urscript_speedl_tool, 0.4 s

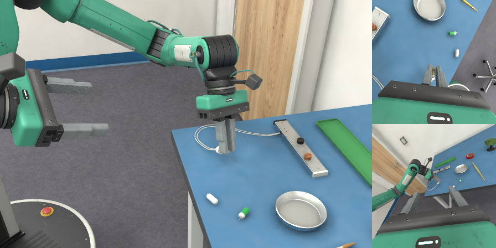R -150 337 534, 77 36 53, 41 35 -84, 77. L 94 546 707, 12 90 -41, -83 -13 -54, 11. Camera 610, 0 57 82, 100 0 0

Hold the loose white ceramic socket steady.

speedl(in_tool([-0.063, -0.015, 0.160, 0.00, 0.12, 0.71]), a=5) # right
rq_move(118) # right
speedl(in_tool([-0.003, 0.036, -0.022, -0.14, 0.22, -0.63]), a=5) # left
rq_move(235) # left
